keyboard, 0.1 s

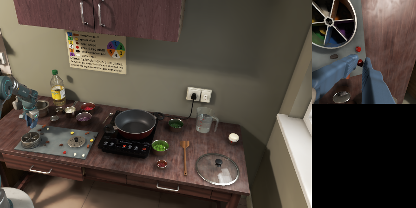R -740 1071 1360, -21 97 14, -83 -25 49, 16. Base. Camera 1142, 3 54 84, 100 -5 0

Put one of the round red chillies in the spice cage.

> d6 r2 s25 q2 x1
